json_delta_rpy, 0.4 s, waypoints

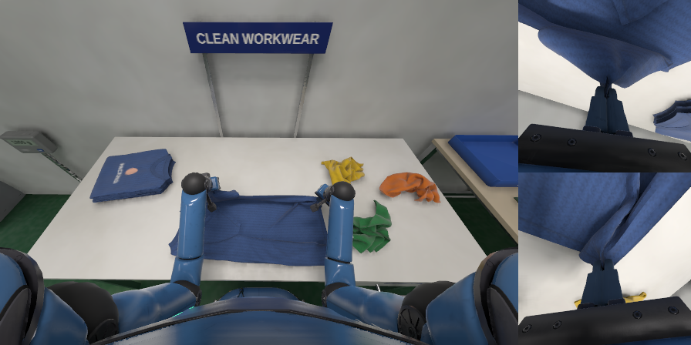R 527 -283 887, 41 0 -91, 65 70 29, 3. L 549 202 960, 54 0 -84, -16 98 -10, 5. Base. Head 0 52. Camera 106 0 1621, 62 0 -79, 0 -100 0

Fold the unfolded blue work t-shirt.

{"right": {"position": {"x": -25.1, "y": -0.2, "z": -4.7}, "rotation": {"roll": -0.1, "pitch": -7.4, "yaw": 0.0}, "grip": 0.00}, "left": {"position": {"x": -38.6, "y": 1.1, "z": -23.8}, "rotation": {"roll": 0.0, "pitch": -5.1, "yaw": -0.4}, "grip": 0.03}, "base": {"forward": -0.1, "left": 0.0, "turn_left": 0.0}}
